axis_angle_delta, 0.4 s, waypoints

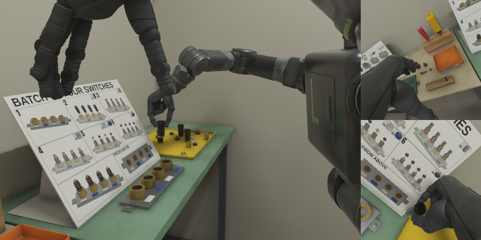R 512 -217 129, 1 1 -100, 100 -5 1, 11, tips 15 28 124, 16 63 125, 6 45 63, -10 41 57, -22 41 51. L 439 369 311, 0 0 -100, -100 0 0, 96, tips 15 12 123, 21 -106 124, 4 -106 125, -13 -107 122, -28 -104 102. Base. Camera 325 672 343, 13 -97 -22, -99 -13 -2

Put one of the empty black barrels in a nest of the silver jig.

right position: -2.6 8.3 -1.4; rotation: 0.08 0.98 0.20 0.3; gripper: 0.0; thumb: 0.1 1.9 -0.5; index: 0.2 -1.7 -0.6; middle: 0.0 0.0 0.0; ring: 0.0 0.0 0.0; little: 0.1 0.0 0.0
left position: 0.0 0.1 -0.1
base: 0.0 0.0 0.0
